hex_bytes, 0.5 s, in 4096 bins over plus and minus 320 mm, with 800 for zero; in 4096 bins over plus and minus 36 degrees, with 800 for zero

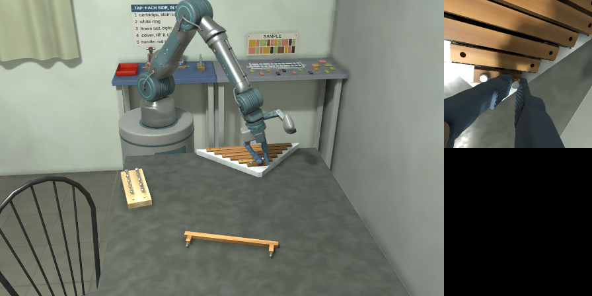R 165 787 1407, 27 96 0, 96 -27 7, 11. Base. Camera 1584, 0 46 89, 100 0 0

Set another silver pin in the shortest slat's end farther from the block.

7FB7F981B7F78097E9B3B800800800
